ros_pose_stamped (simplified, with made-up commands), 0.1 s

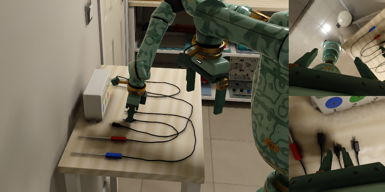R 408 -471 23, 14 -10 -98, -55 -84 0, 28. L 411 -21 364, 0 0 -100, 0 -100 0, 110. Base. Camera 924 642 878, -39 -75 -53, -89 46 1
right_pose: {position: {x: 0.4076, y: -0.4708, z: 0.0226}, orientation: {x: 0.955, y: -0.284, z: 0.083, w: 0.027}}
right_gripper: {position: 0.0281}
left_pose: {position: {x: 0.4115, y: -0.0208, z: 0.3640}, orientation: {x: -1.000, y: -0.001, z: 0.000, w: 0.000}}
left_gripper: {position: 0.1100}
base: {forward: 0.0000, left: 0.0000, turn_left: 0.000}

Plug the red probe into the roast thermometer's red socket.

right_pose: {position: {x: 0.4083, y: -0.4717, z: 0.0148}, orientation: {x: 0.955, y: -0.284, z: 0.084, w: 0.026}}
left_pose: {position: {x: 0.4115, y: -0.0207, z: 0.3640}, orientation: {x: -1.000, y: -0.001, z: 0.000, w: 0.000}}
